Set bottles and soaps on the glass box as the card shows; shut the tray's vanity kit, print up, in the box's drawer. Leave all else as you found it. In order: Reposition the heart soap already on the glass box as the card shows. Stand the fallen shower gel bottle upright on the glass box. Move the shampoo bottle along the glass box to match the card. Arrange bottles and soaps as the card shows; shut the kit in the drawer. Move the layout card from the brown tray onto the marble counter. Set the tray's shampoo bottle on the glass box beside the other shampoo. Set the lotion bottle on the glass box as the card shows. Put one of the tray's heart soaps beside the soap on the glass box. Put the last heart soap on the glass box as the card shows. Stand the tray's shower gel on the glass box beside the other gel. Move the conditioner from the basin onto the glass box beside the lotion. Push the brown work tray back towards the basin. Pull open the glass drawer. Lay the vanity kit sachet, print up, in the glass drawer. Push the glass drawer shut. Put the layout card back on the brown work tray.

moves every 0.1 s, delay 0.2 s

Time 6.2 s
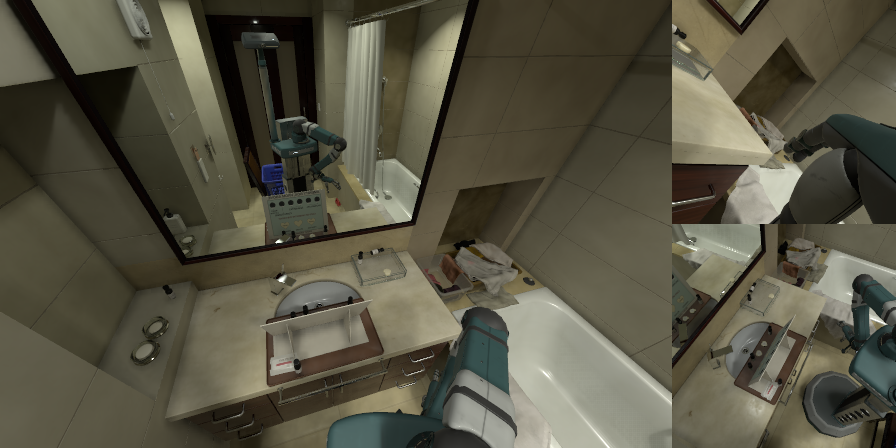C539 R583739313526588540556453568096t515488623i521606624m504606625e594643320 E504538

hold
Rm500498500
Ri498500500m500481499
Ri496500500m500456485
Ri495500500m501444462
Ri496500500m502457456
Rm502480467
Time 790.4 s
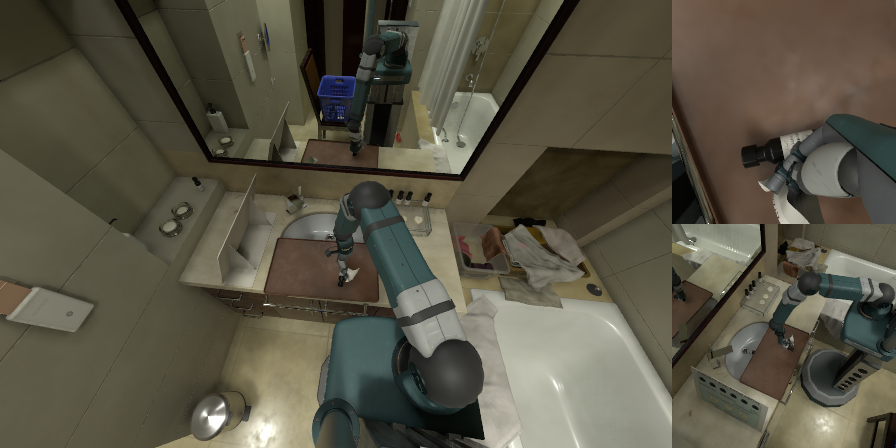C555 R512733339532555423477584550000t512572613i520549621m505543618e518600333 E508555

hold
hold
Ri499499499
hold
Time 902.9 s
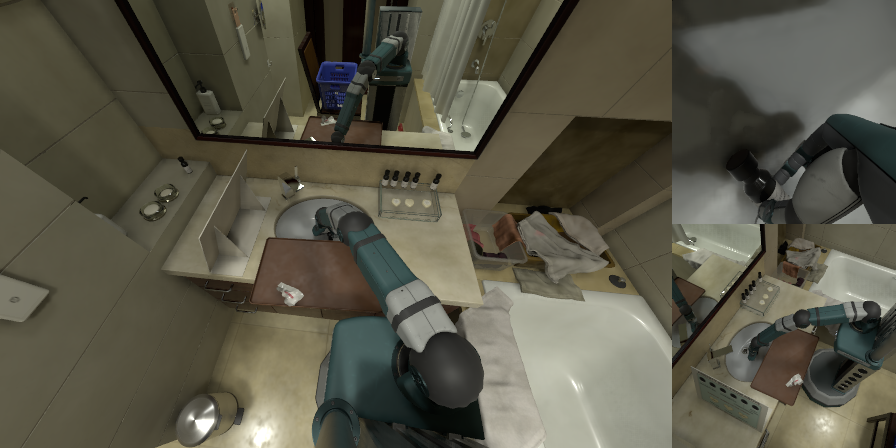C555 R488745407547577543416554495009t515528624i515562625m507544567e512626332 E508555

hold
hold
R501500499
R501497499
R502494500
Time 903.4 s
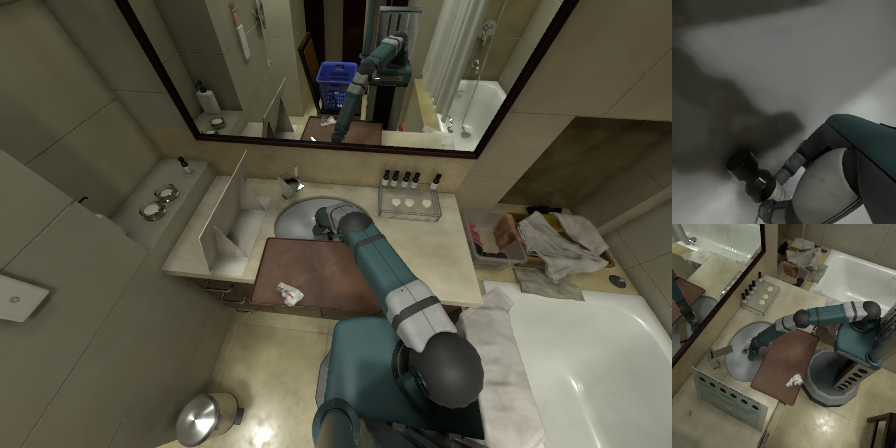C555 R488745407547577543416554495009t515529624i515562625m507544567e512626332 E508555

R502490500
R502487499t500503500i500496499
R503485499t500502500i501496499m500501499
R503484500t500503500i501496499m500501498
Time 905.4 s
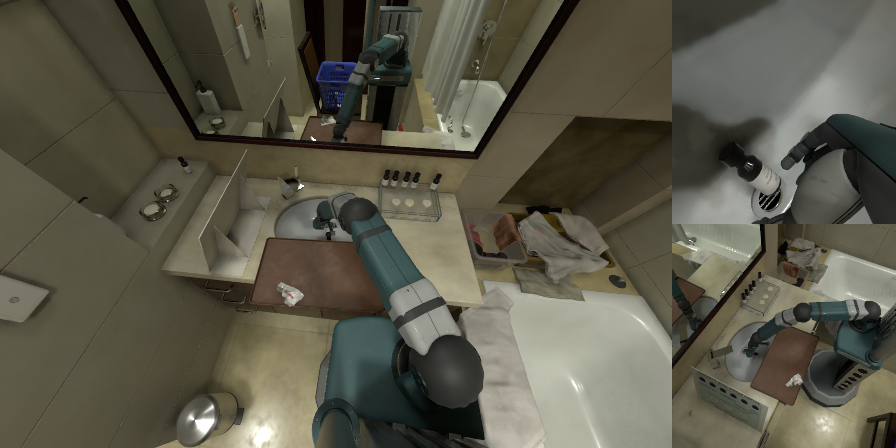C555 R490734407548583529412544520040t515509625i515584625m506544575e513613333 E508555

R500495500500516507500
R500495501500515507500
R500495501499515507500
R500495501499515507500
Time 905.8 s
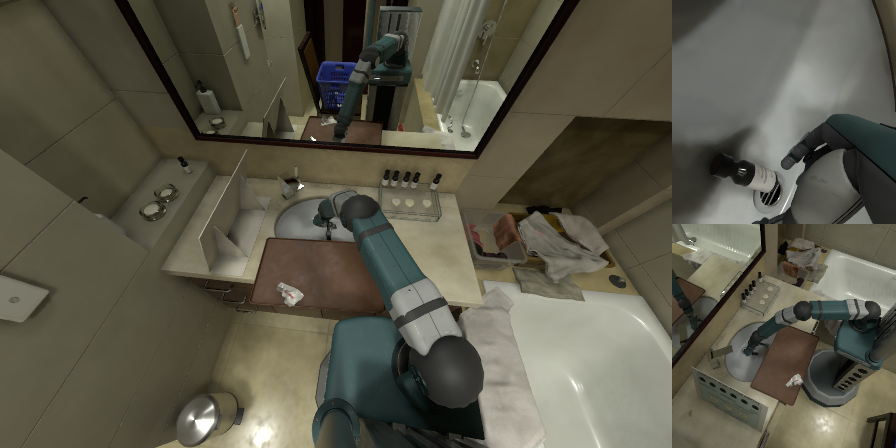C555 R489732406545588517415535540040t515509625i515584625m506544575e514610333 E508555

R500495501500515507500t500494500i500507500
R501496500500515507500t500482499i500518499
R501497500499515507500t500480499i500519499
R501500501499515507500
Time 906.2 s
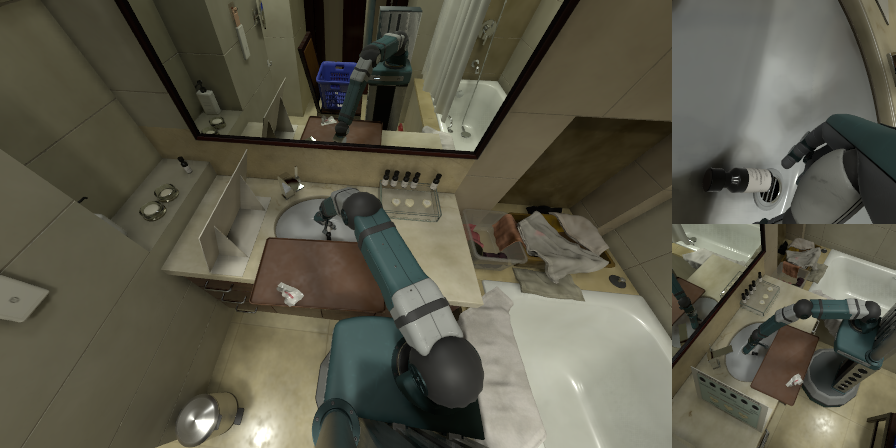C555 R489730406538592507423527558049t515503625i515592625m506544575e515608333 E508555

R501502500499515508500
R501504500500515508500
R501504500500515508500
R501505500499515508500
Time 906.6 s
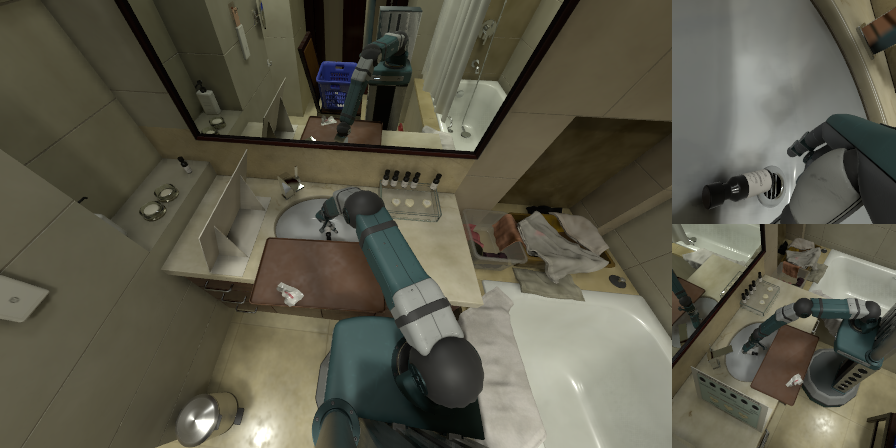C555 R489731406528596499435520574070t515489623i515605624m506544575e516608333 E508555

R501505500499515508500
R501505500499515508500
R502505500500514508500
R502505500500514508500
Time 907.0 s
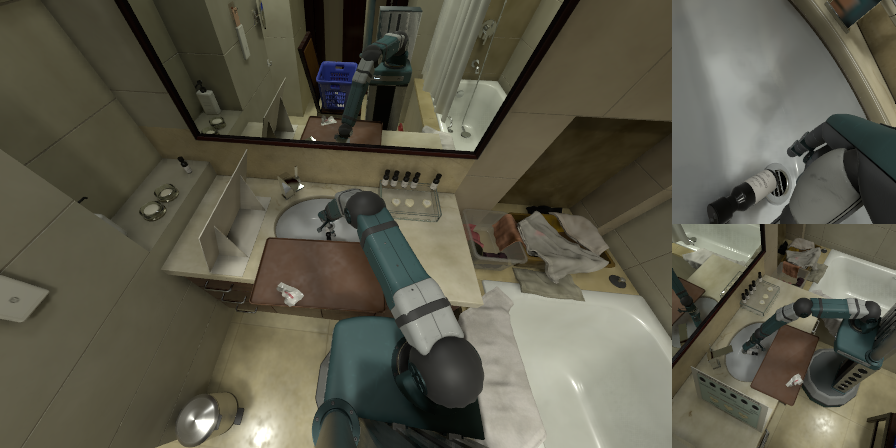C555 R489733406516598492451515586070t515488623i515605624m506544575e517609334 E508555

R502505500499515508500
R501505500499515509500
R501506500499514509500
R501505500500513508500
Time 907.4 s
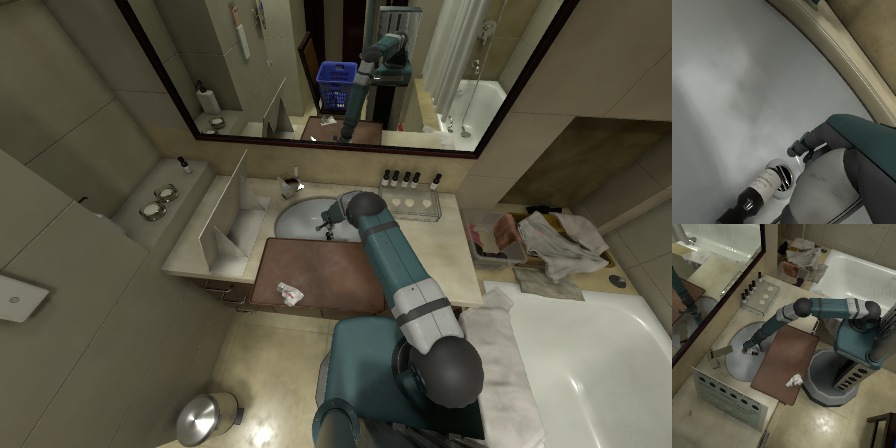C555 R489735406502599489470511595070t515488623i515605624m506544575e518610334 E508555

R502505499500512507500
R501503499500509505500
R501502500500506504500
hold
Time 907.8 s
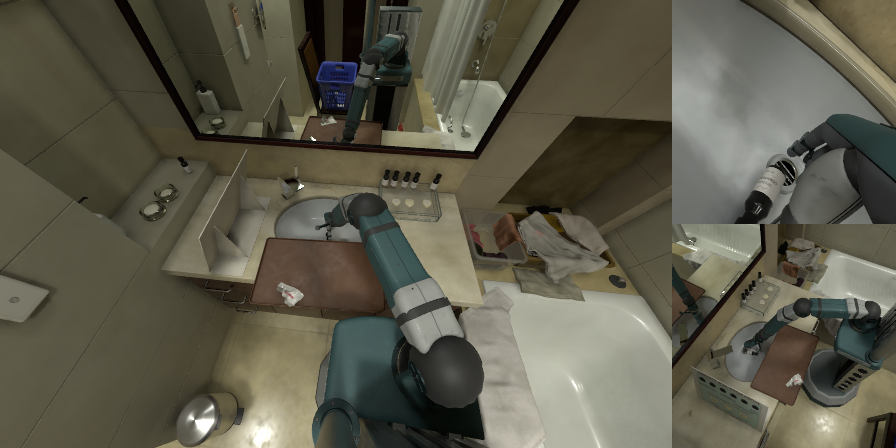C555 R489737406489599490485509599070t515488623i515605624m506544575e519611335 E508555

hold
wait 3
R500500500
R500502500
R501505501
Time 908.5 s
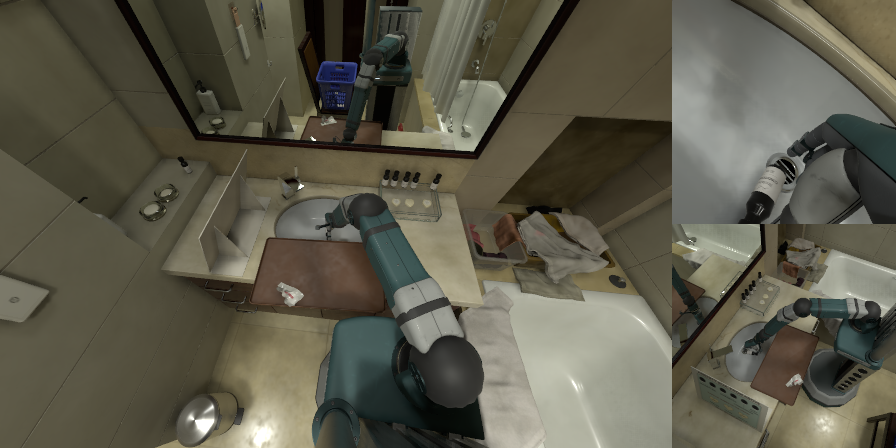C555 R489738406488599490488508599070t515488623i515605624m506544575e519612335 E508555

R501506502
R501506501
R501506500
R501505501
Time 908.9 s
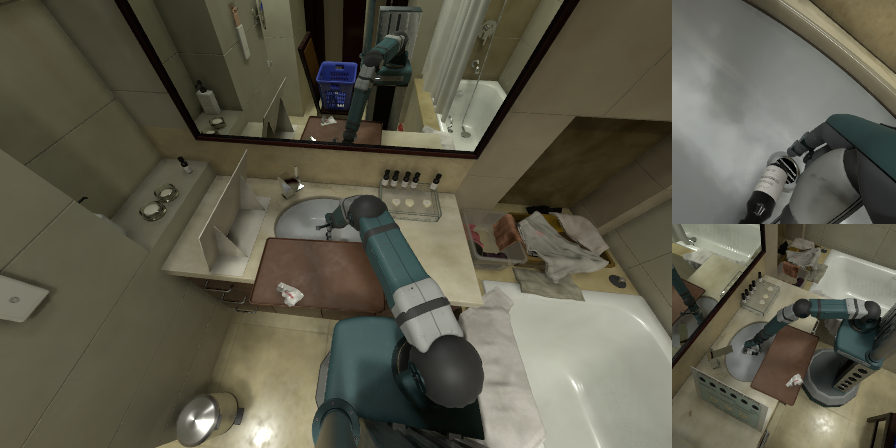C555 R489740406488599490488508599070t515488623i515605624m506544575e519614335 E508555

R500505501
R500506500
R500506500
R500506500
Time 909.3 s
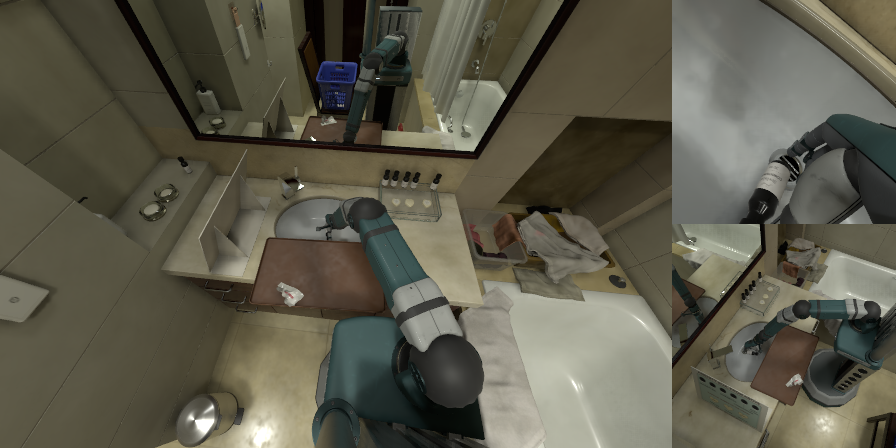C555 R489742406488599490488508599070t515488623i515605624m506544575e519617335 E508555

R500506500
R501506500
R501506500
R500505500
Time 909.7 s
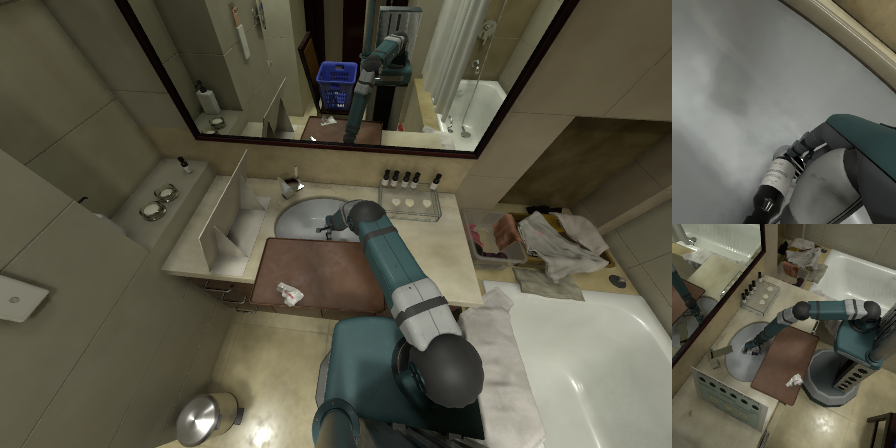C555 R490745406488599490488508599070t515488623i515605624m506544575e519619335 E508555

R500503500
hold
hold
Rt500504501i500498501
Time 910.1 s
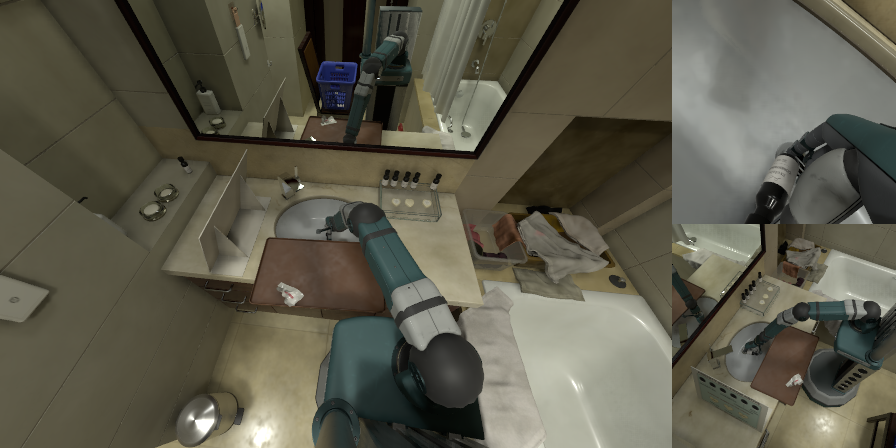C555 R489746407488599490488508599070t515488623i515605624m506544575e519621335 E508555

Rt500509501i500495501
Rt500508501
Rt500506500i500493500
Rt500505500i500494500
Rt500505500i500494500
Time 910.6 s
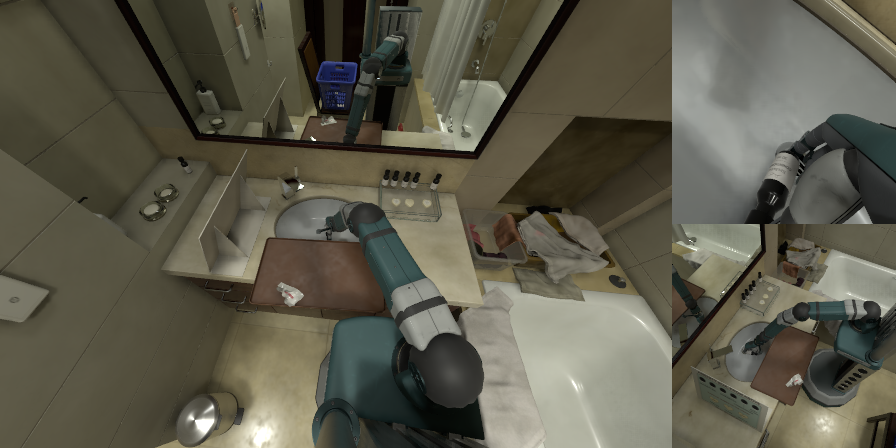C555 R489746407488599490488508599058t515497624i515597625m506544575e519621335 E508555

Rt500503501i500498501
R500500500t500506501i500493501m500500498
Rt500511501i500489502m500500497
Rt500513501i500486502
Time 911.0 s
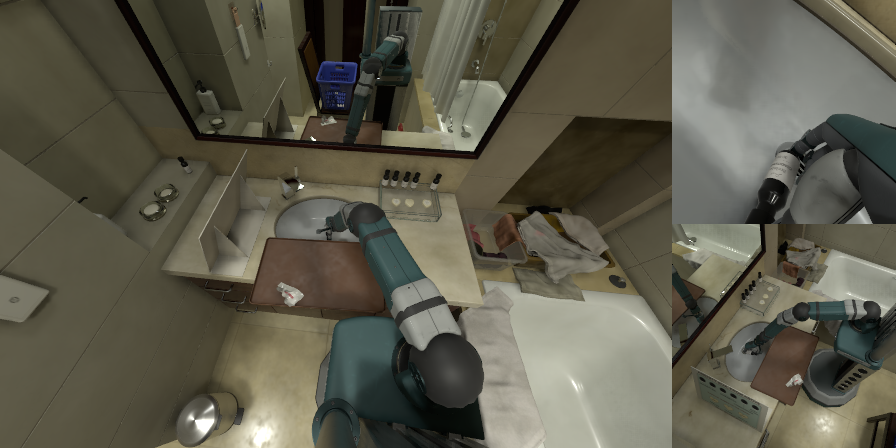C555 R489746407488599490488508599056t515498625i515596625m506544574e519621335 E508555

R500500500499500500500m500500497
Ri501487501m500500497
Rm500500497
Rt501513501m500500497
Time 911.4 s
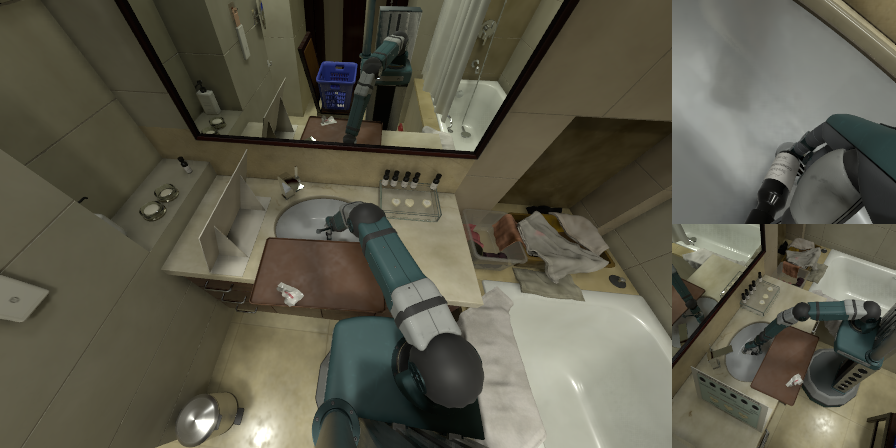C555 R489746407488599490488509599055t515499625i515595626m506544570e519621335 E508555

Rm501500497
Rm501500497
Rt500513501m500500497
Rm500500497
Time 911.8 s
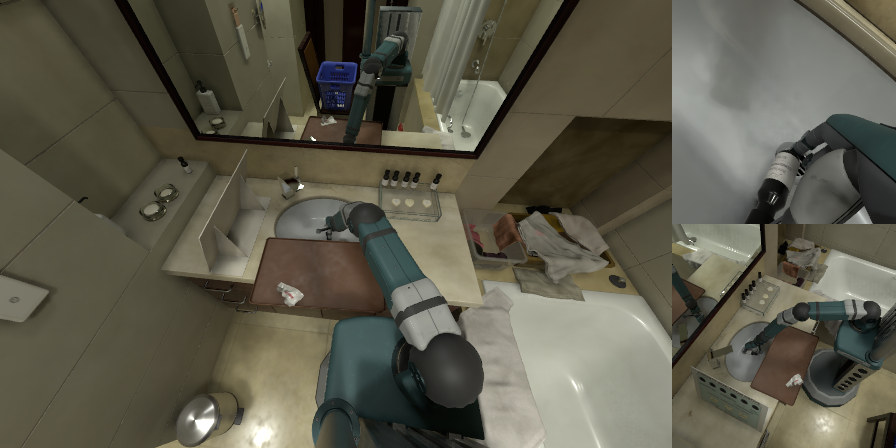C555 R489746407488599490488509599055t515499625i515595625m507544567e519621335 E508555

Rm500500497
Rm500501498
hold
hold
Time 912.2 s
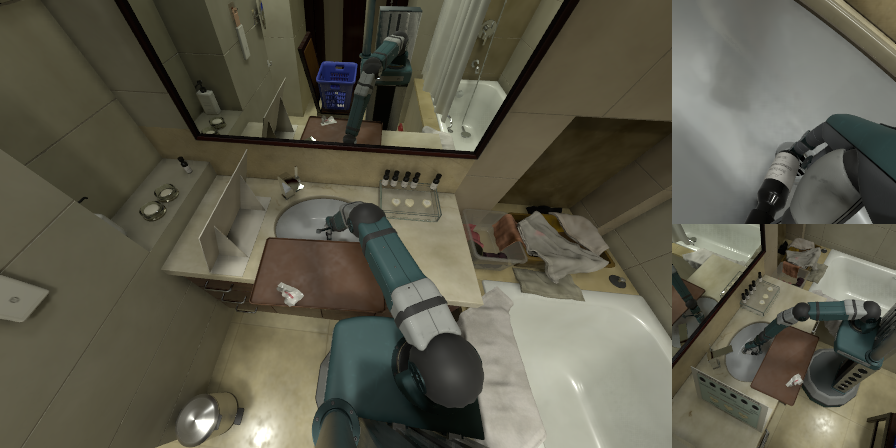C555 R489746407488599490488509599055t515499625i515595625m506545563e519621335 E508555

hold
hold
Rt501513501
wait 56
R500495500
R500490500
R500485501
R500483501
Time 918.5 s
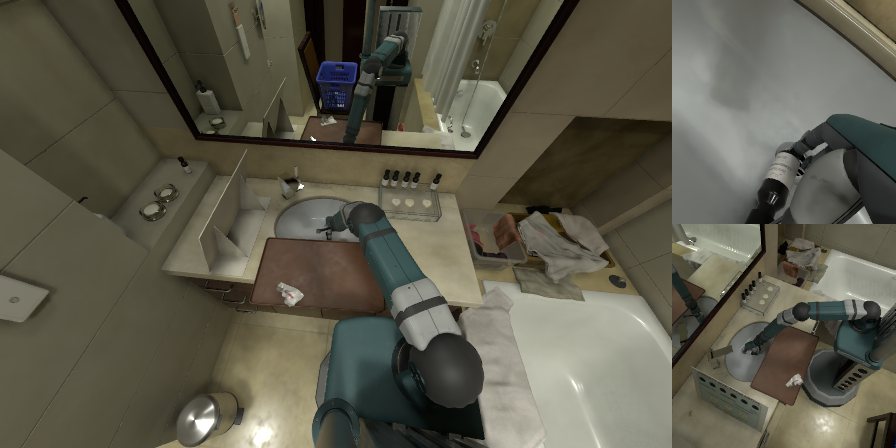C555 R490745406488599490488509599055t515499625i515595625m506545563e519619335 E508555

R500483501
R500483501
R500485501
R500487501
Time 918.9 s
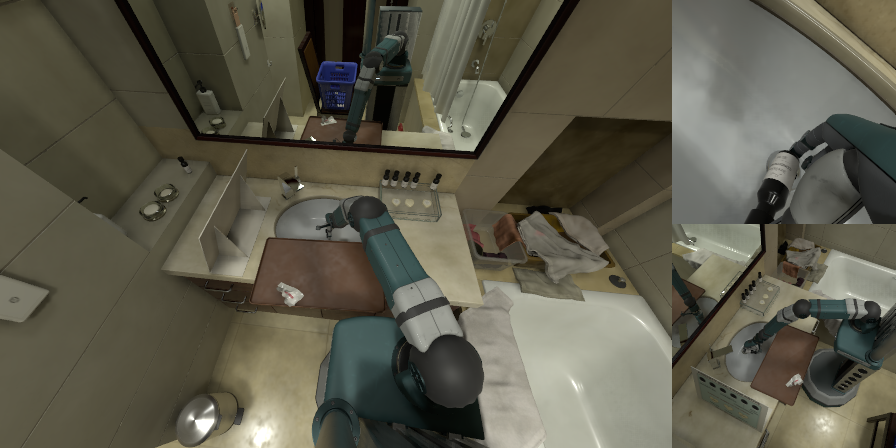C555 R489738407488599490488509599055t515499625i515595625m506545563e519612335 E508555

R500492501
hold
hold
hold
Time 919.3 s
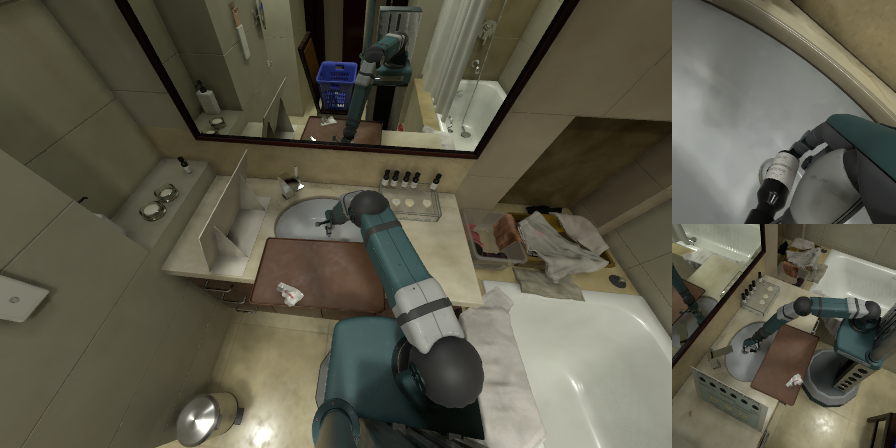C555 R489734407488599490488509599055t515499625i515595625m506545563e519609335 E508555

R501497500
R501491500e500491500
R500484500t501513501e500483500
R500477500e500478500
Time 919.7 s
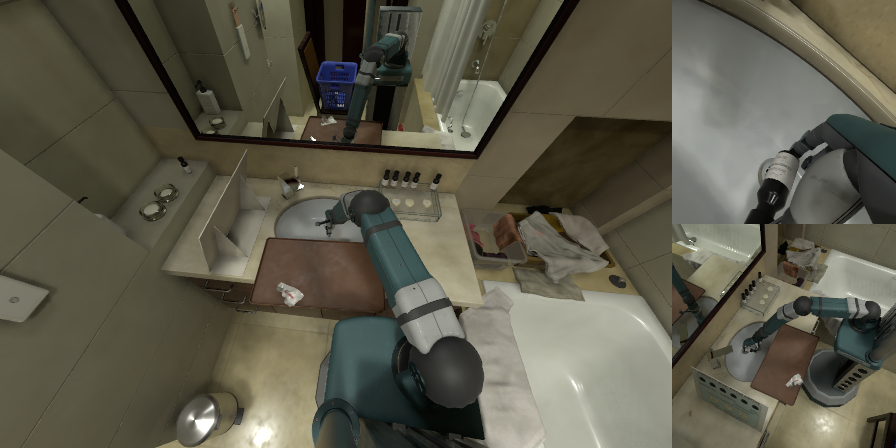C556 R490733407488599490488509599055t515499625i515595625m506545563e520608334 E508555

R500473499e500474500
R500473500e500473500
R500476500e500476500
R500479500e500478500
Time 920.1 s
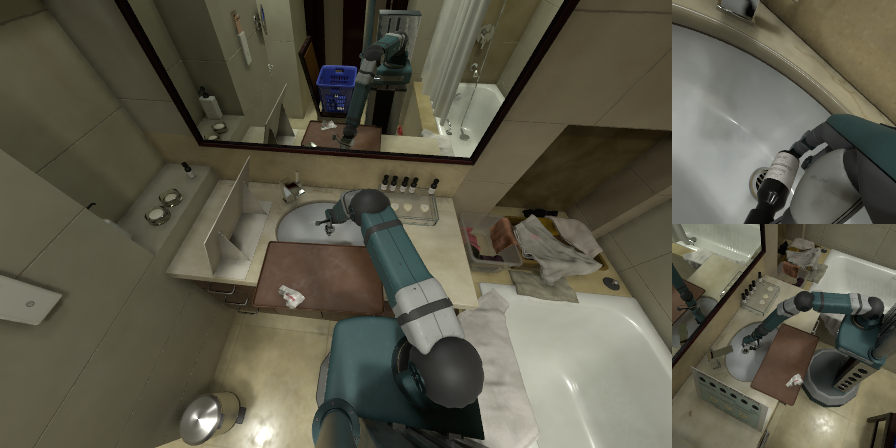C555 R489732407488599490488509599055t516499625i515595625m506545563e520607334 E508555

R500478500e500478500
R500477500e500477500
R500477499e500477500
R501478500e500478500
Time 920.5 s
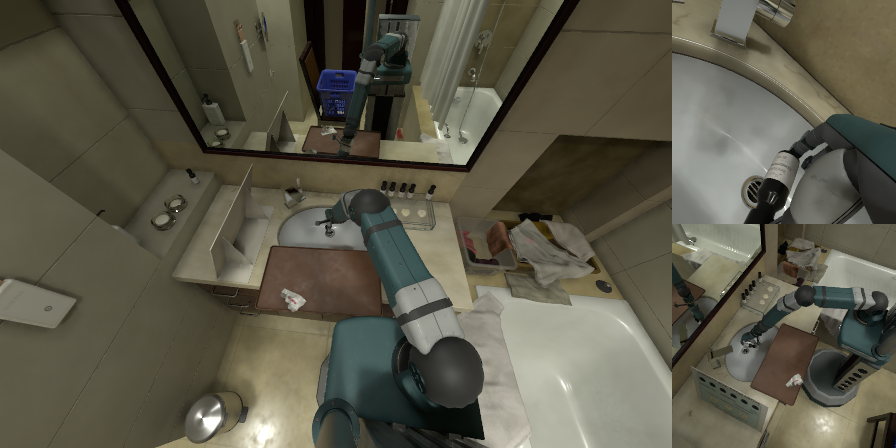C555 R489732407488599490488509599055t516499625i515595625m506545563e520608334 E508555

R500478500e500478500
R500481500e500481500
R500487500e500486500
R501494500
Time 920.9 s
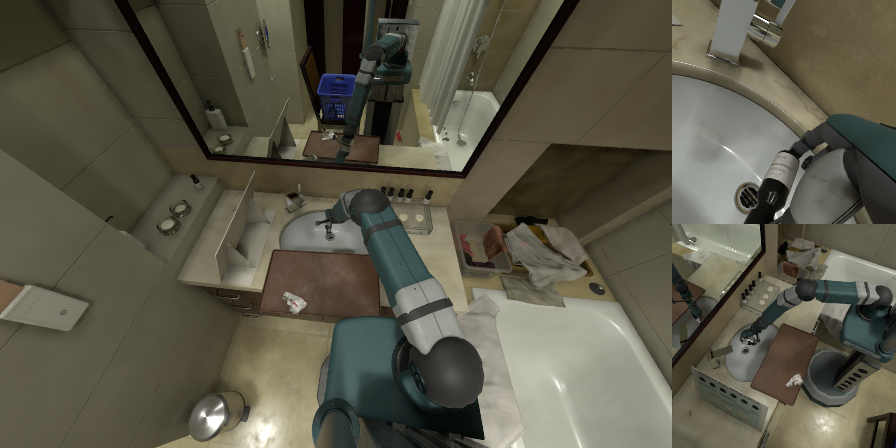C555 R489732407488599490488509599055t516499625i515595625m506545563e519608334 E508555

hold
hold
hold
hold
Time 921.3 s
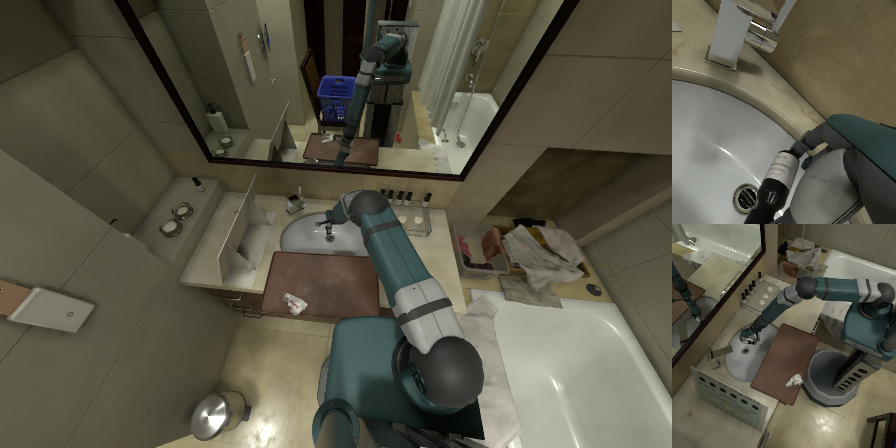C555 R490734407488599490488509599055t516499625i515595625m506545563e520609335 E508555

hold
R499494497
R499487493
R500480488
R500478484501501502500
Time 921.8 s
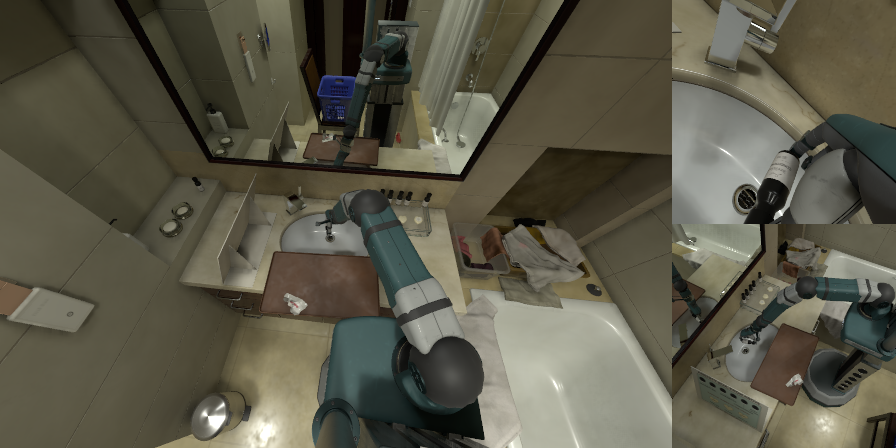C556 R489732406488599490488509599055t516499625i515595625m506545563e519605334 E508555

R502483478502504504500t500513501
R504490474502507507500
R506495470503510509500
R507499469503511510500
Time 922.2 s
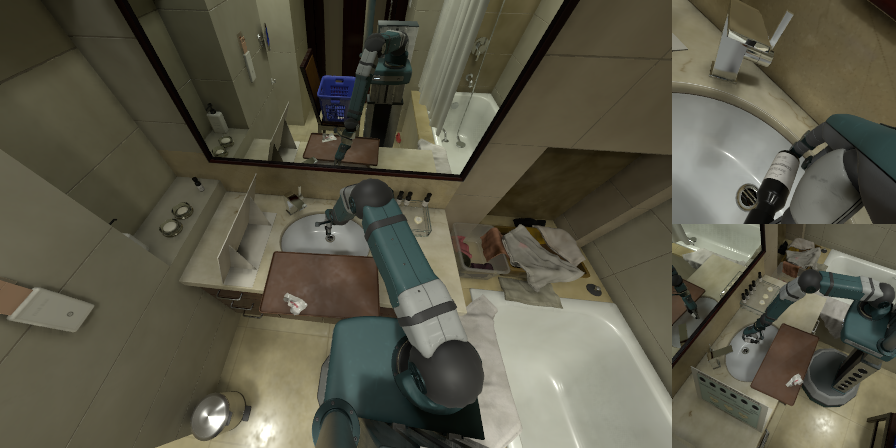C555 R490724399483598492491506599055t516499625i515595625m506545563e519594332 E508555

R508501468503511511500
R508502467503511511500
R508502467503511512500
R508502468503511512500
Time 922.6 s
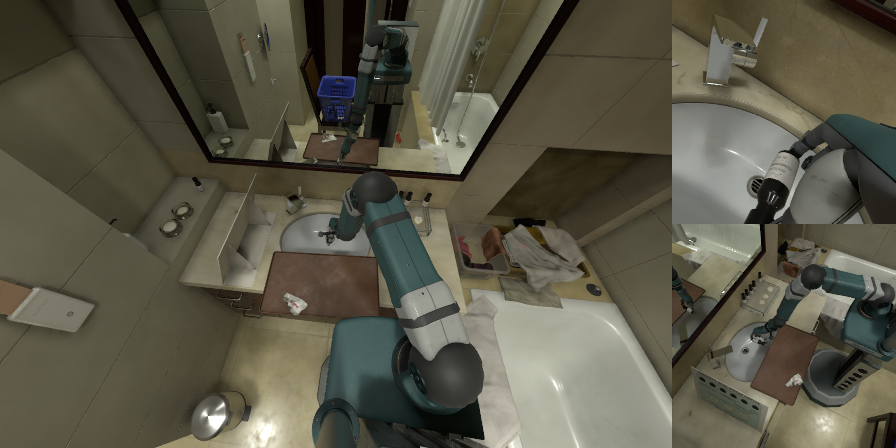C555 R493724384466594502509501600055t515499625i515595625m506545563e519591331 E508555

R507503468503511513500
R507503467503510513500
R507503467503509513500
R508502467503509513500
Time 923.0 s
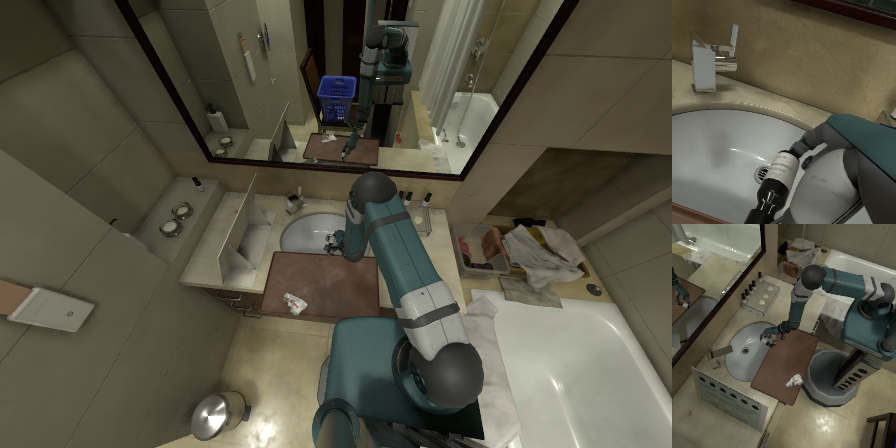C555 R495724373453587512523499597055t515499625i515595625m506545563e519593331 E508555

R508503468503509513500
R507503468503508513500
R506503471503507512500
R505504476502506511500
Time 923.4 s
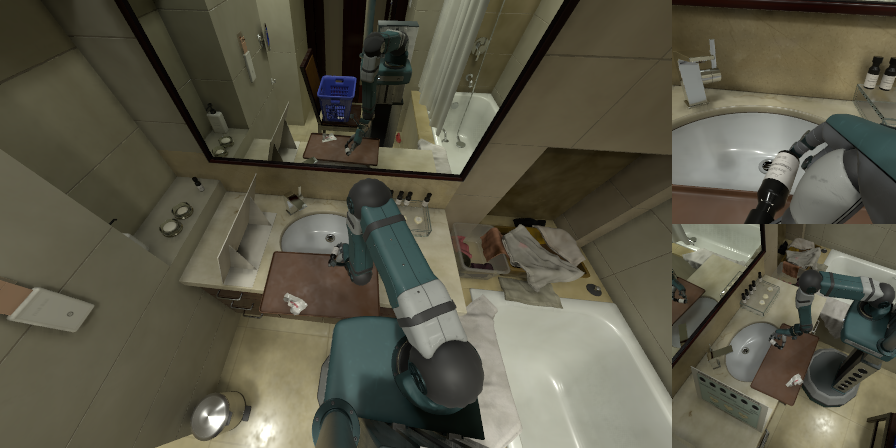C555 R499725357438575524537501593055t515499625i515595625m506545563e517601333 E508555

R503508482501504508500
R502512487501503506500
R501515492
R501517496500501502500
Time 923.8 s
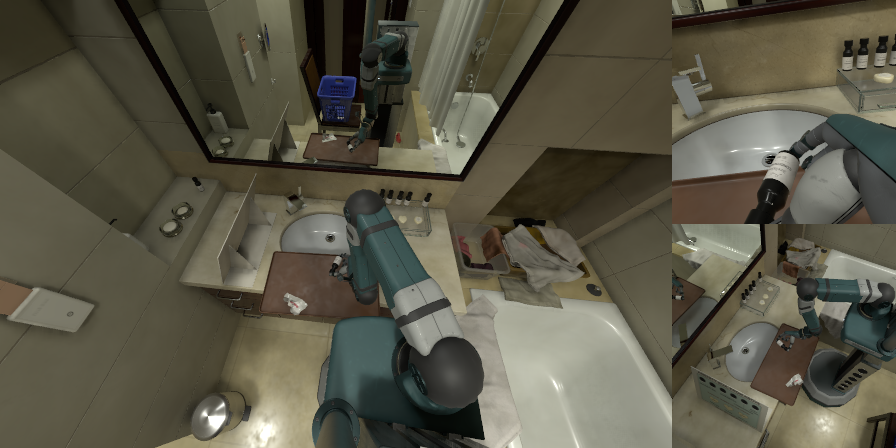C555 R500727350431566529542504590055t515499625i515595625m506545563e516611334 E508555

R500518499
R500517500
R500513500
R501510500t501513501
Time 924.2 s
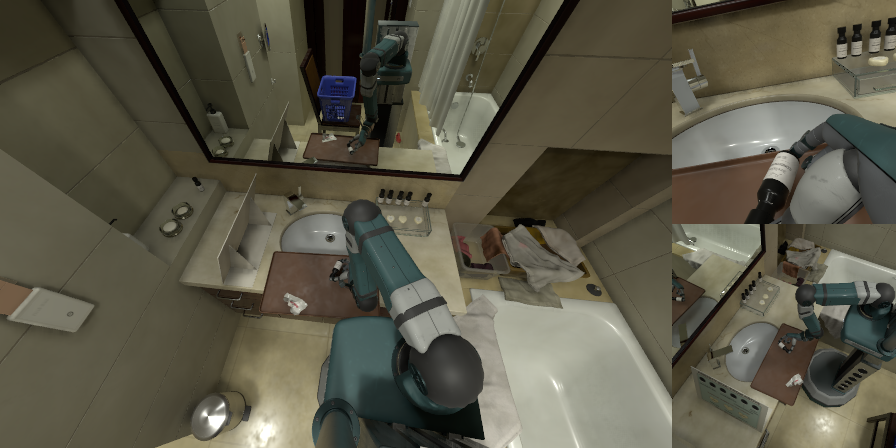C555 R500734349430564531544505590055t515499625i515595625m506545563e516619333 E508555

R501508500
R501506500
R500503500
R500501500
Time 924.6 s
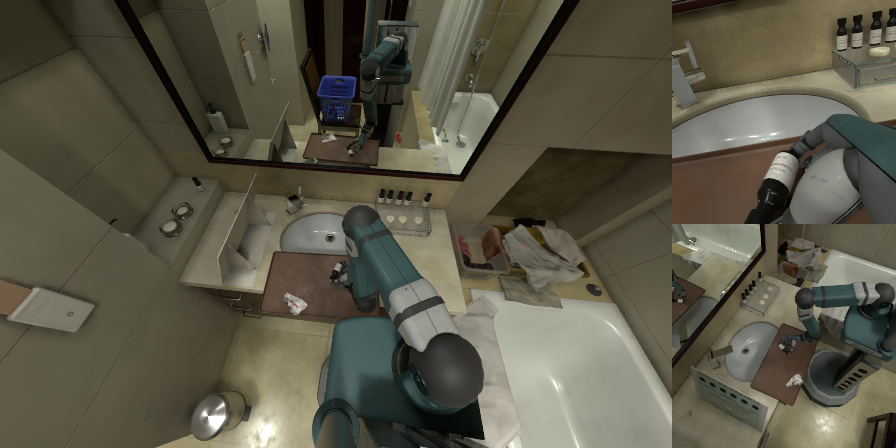C555 R500739349430564531544505590055t515499625i515595625m506545563e516623333 E508555

hold
hold
hold
hold
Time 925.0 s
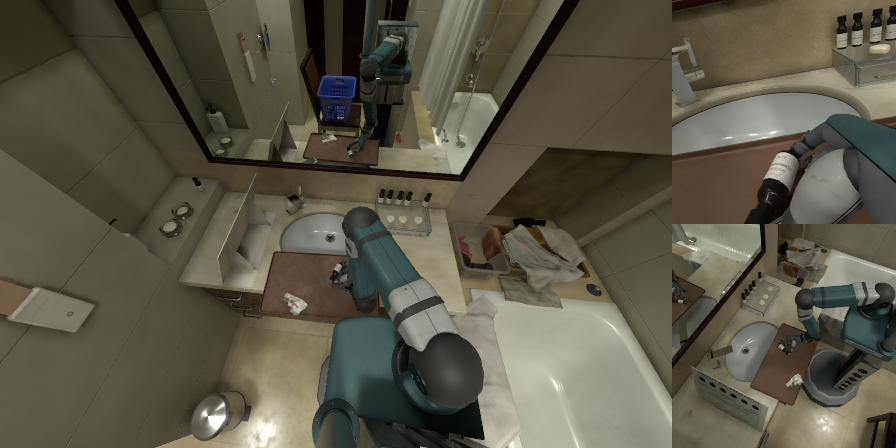C555 R500739349430564531544505590055t515499625i515595625m506545563e516623333 E508555

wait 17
Rt500513501
hold
hold
R500501500t500512501i500488501
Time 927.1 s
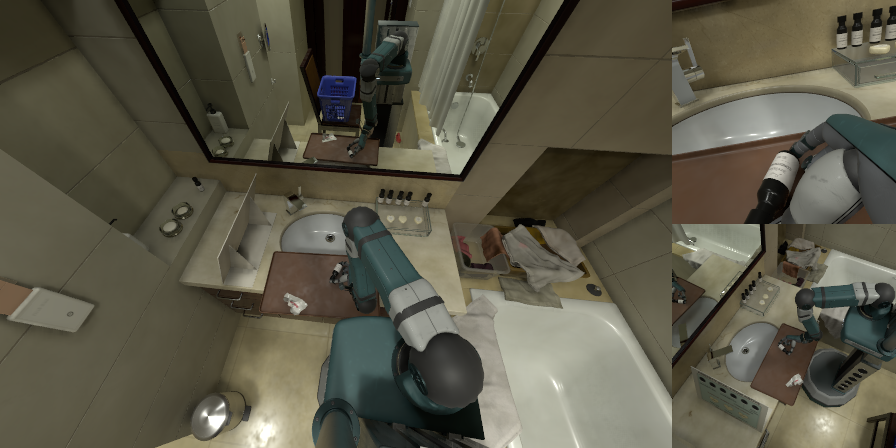C555 R500739349430564531544505590055t515499625i515595625m506545563e516623333 E508555

Rt500506501i500494501
R500501500t500499500i500501500
Rt500498500i500503500
Rt500496500i500504500
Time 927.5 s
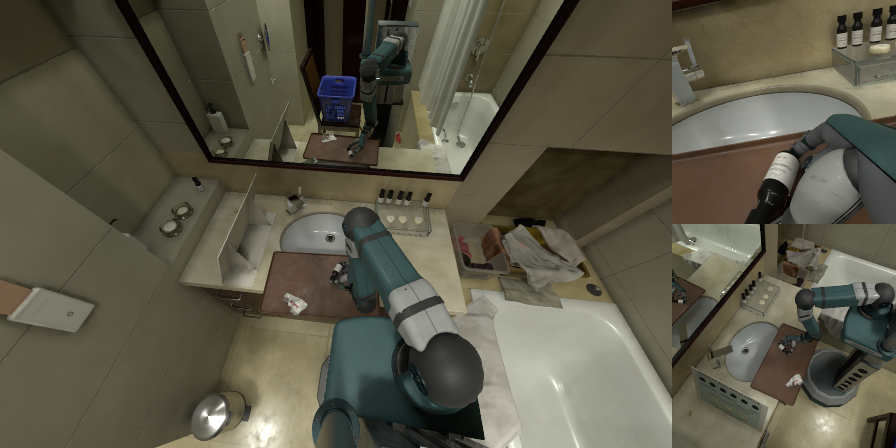C555 R500739349430564531544505590057t515498625i515596625m506545563e516623333 E508555

Rt500493499i500507499m500499503
Ri500505499m500500506
Rm500500506
Rm500500506
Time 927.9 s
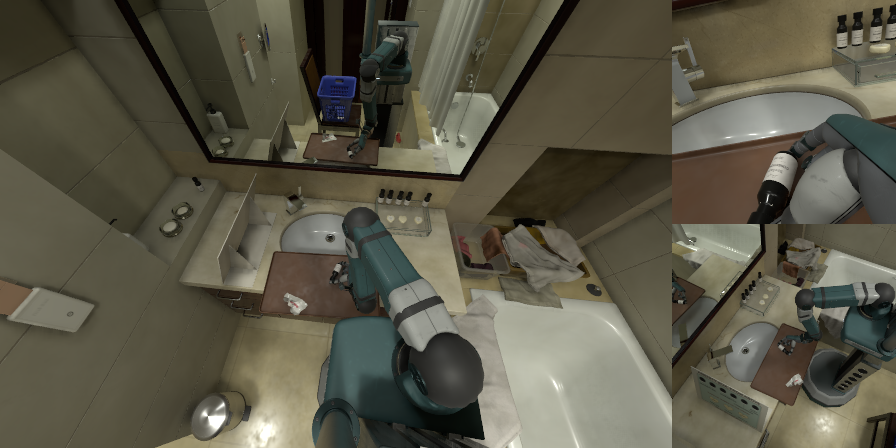C555 R500740349430564531544505590065t515493624i515602625m506544564e516623333 E508555

Rt500499500m500499505
Rm500499505
hold
hold
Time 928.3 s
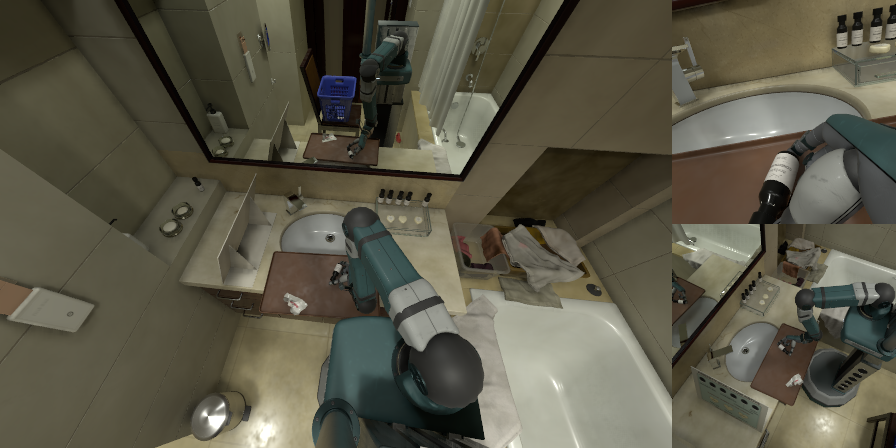C555 R500740349430564531544505590068t515490624i515603624m506544572e516623333 E508555

hold
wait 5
R500495500
R500488500t500501501i500499501
R500482500501499499500t500514501i500484501
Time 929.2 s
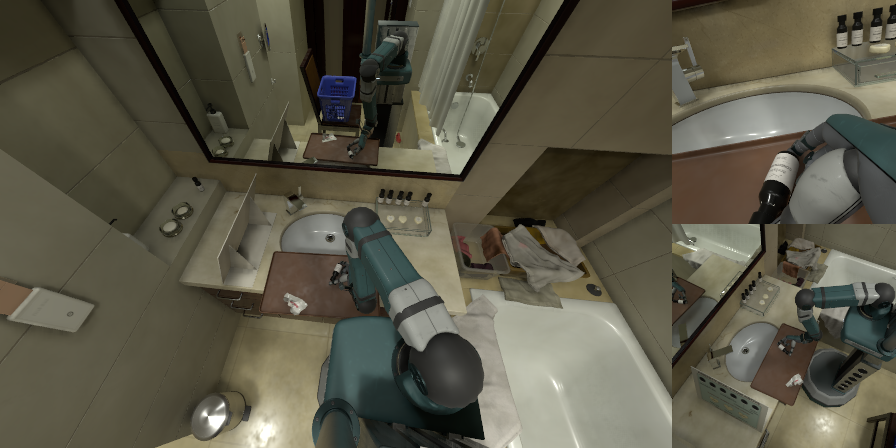C555 R500738349430564531544505590068t515490624i515603624m506544574e516623333 E508555

R500480499501499498500i500485501
R499482500501497495500t500511500
R498488500502494492500t500507499i500492499
R498491499503492489500t500509500i500489500
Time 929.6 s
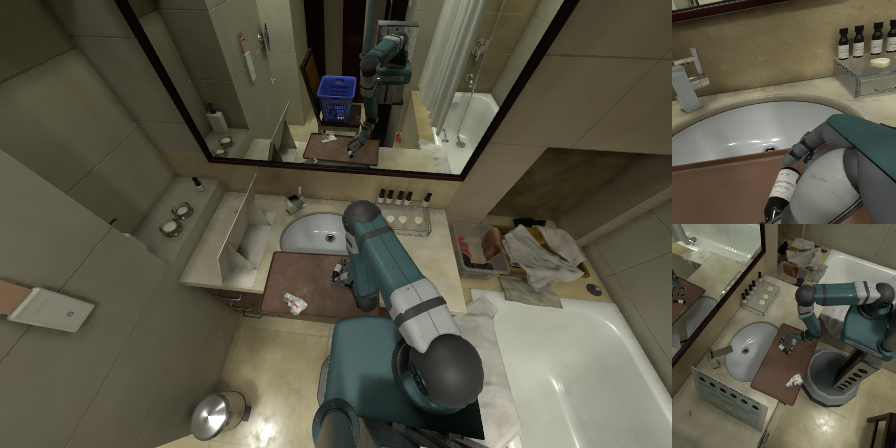C555 R500731349431567530541502591047t515503625i515588626m506544574e516615334 E508555

R498492499503490487500t500511500i500488500
R497492499503490486500t500511500i500490500
R497492499503489486500t500509500i500495500
R497491499503489486500t500499500i500497500
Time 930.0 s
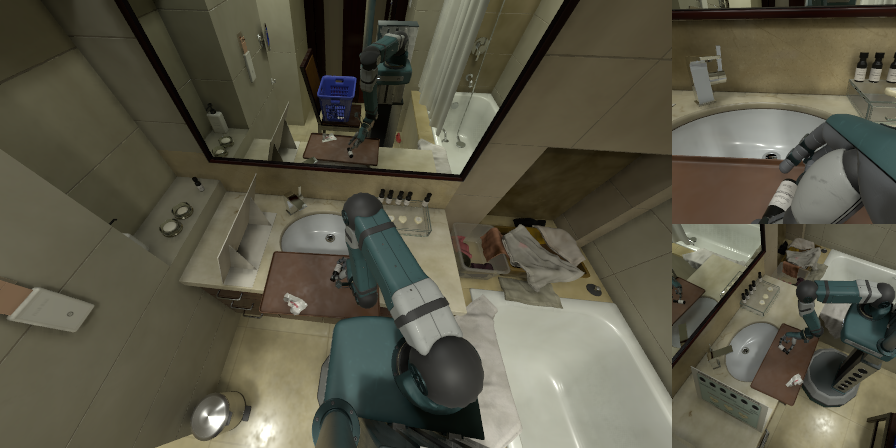C555 R500728348441577524528492596031t515514625i515576625m506544574e515608333 E508555

R498491499504489487500t501503499i501492499m500500498
R498492498504489487500t500500499i500498500m499500500
R497492499503489487500t500506499i500495499m500500499
R497492499503489487500t500503500i500503500m500500501
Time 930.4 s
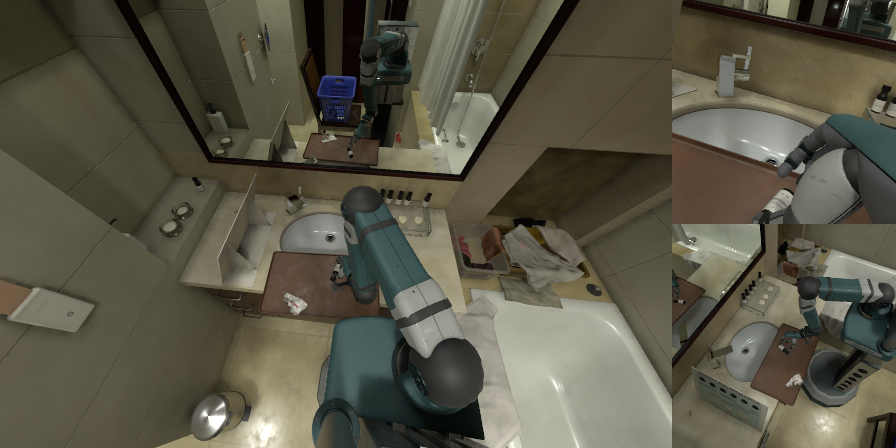C555 R499725347456587520508482598024t515518624i515570625m506543573e514601332 E508555

R497492498503489487500t500503500i500498500
R497492498503488487500t500501501i500503501
R497492498504488487500
R497493499504488488500
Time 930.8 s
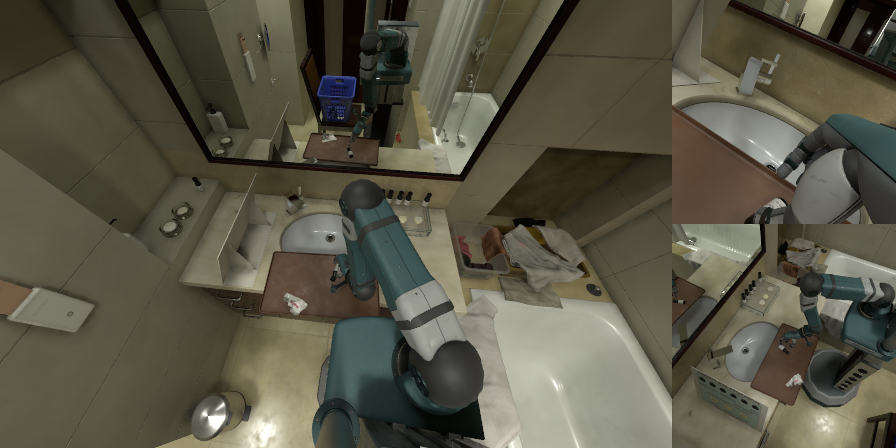C555 R499722347468593518490478597021t515521624i515571625m506543574e513594330 E508555

R497495499503488488500
R497497498503488488500
R497497498504488488500
R498498498504488488500
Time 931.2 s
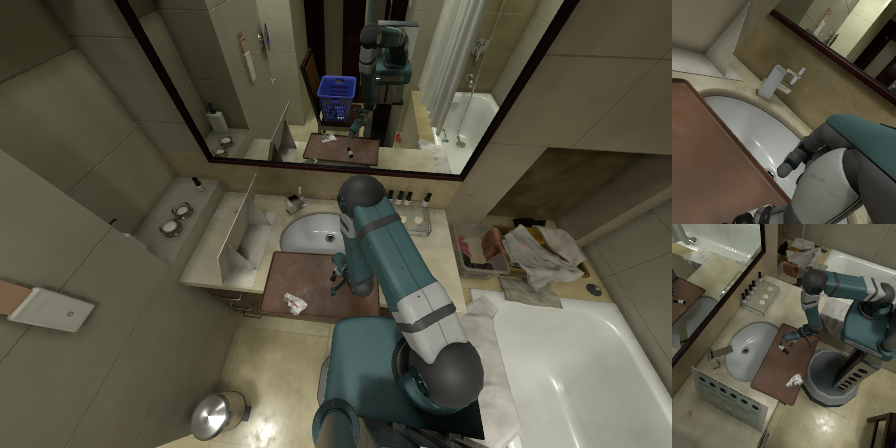C555 R498720346483597519469477592022t515521625i515573626m506543574e512589327 E508555

R498498498503488488500
R497499498503488488500
R497499498504487488500
R497499498504487488500
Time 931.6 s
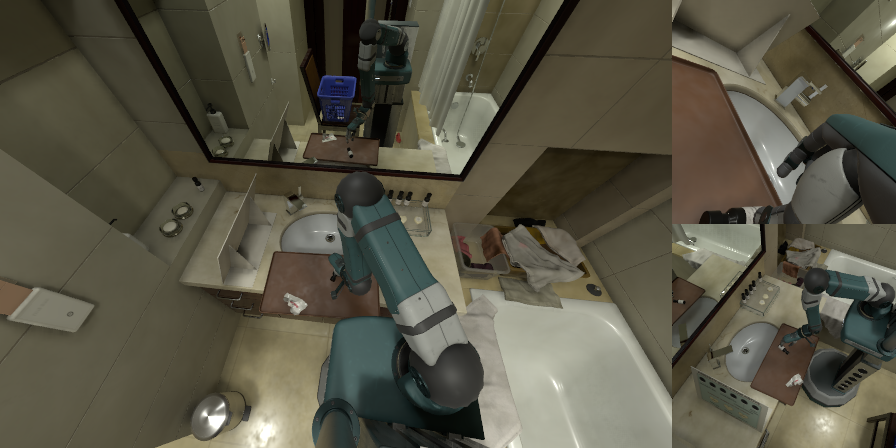C555 R498719346497597522449479583022t515521625i515573626m506543574e511586326 E508555

R498498498504488489500
R498498497504488489500
R498499497504487489500
R497499498504487488500
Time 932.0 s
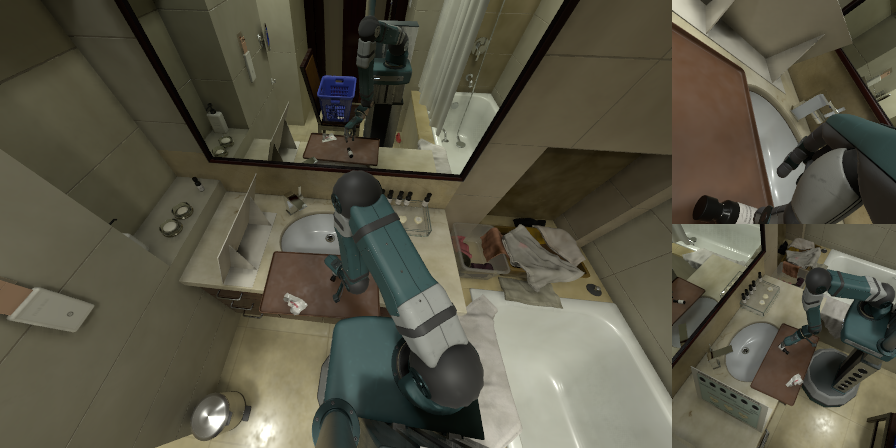C555 R497718345508595529431485571022t515521625i515573626m506543574e509584324 E508555

R498499498504487489500
R498499498504488489500
R498499498503488490500
R498500498503490492500
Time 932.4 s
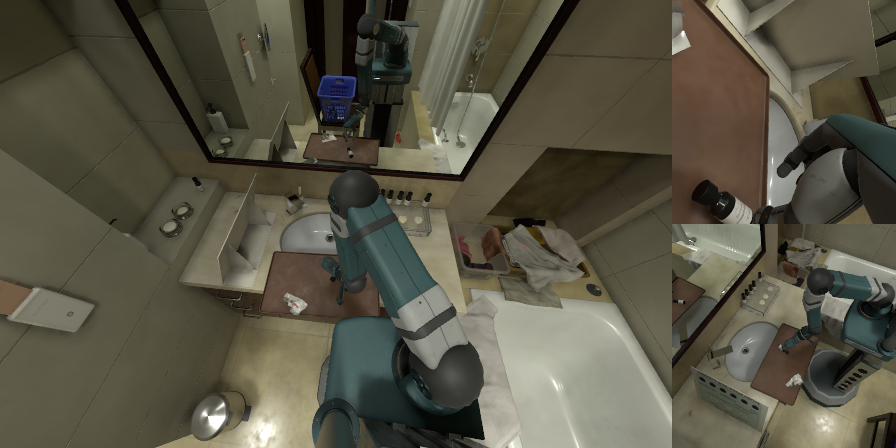C555 R497718344518591537417494556022t515521625i515573626m506543574e507583322 E508555

R499500498502493494500
R500500499501496497500
hold
hold
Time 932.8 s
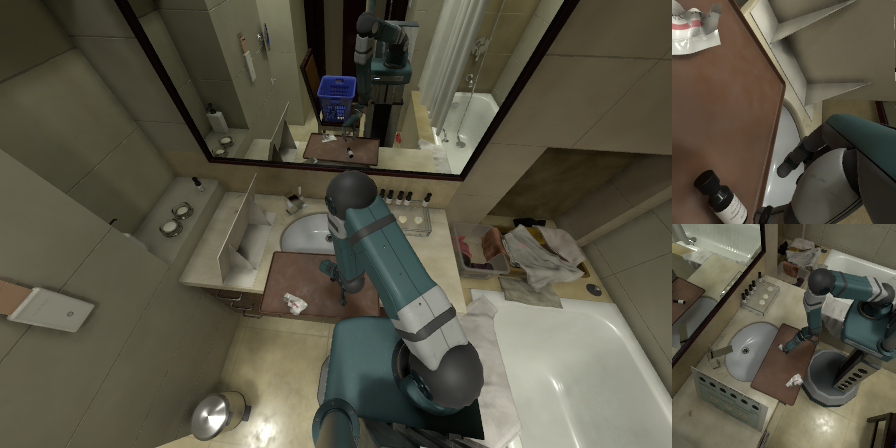C555 R497718344522588542411500546022t515521625i515573626m506543574e506582321 E508555

R499507497
R498515494500498500500
R496524491500497500500
R495530488500497500500
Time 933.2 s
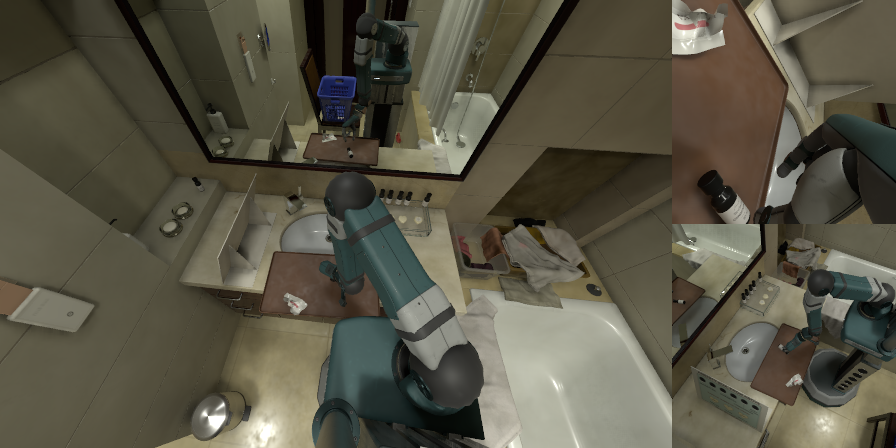C555 R496721343521588542411500545022t515521625i515573626m506543574e505585322 E508555

R495529489500497500500
R497524493501498500500
R499519498
R501516502t500507500i500494500
